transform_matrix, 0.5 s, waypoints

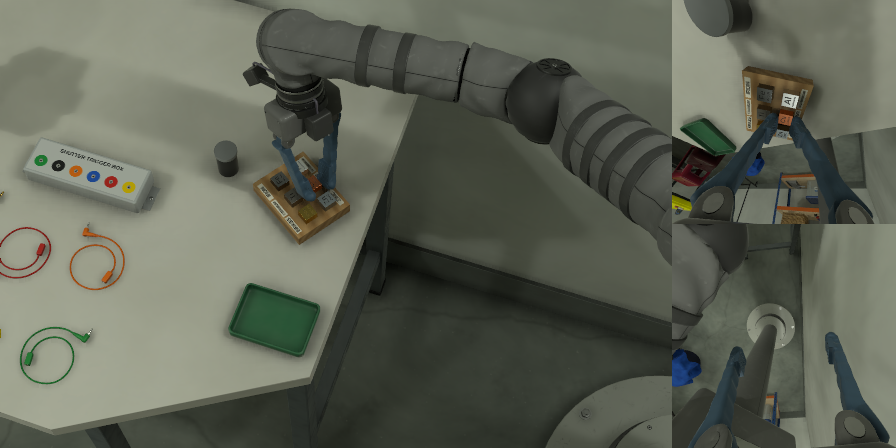R 327 94 336, 0 0 -100, 78 -63 0, 124. L 538 502 39, -31 2 -95, 22 -97 -10, 19. Camera -213 806 1433, 43 -19 -88, -41 -91 0
right matrix: 0.630 0.776 0.000 0.327 0.776 -0.630 0.000 0.094 0.000 0.000 -1.000 0.336; gripper: 0.124
left matrix: 0.926 0.222 -0.307 0.538 0.240 -0.970 0.023 0.502 -0.292 -0.095 -0.952 0.039; gripper: 0.019

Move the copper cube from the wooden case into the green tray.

left matrix: 0.926 0.222 -0.307 0.537 0.237 -0.971 0.012 0.503 -0.296 -0.084 -0.952 0.070; gripper: 0.015
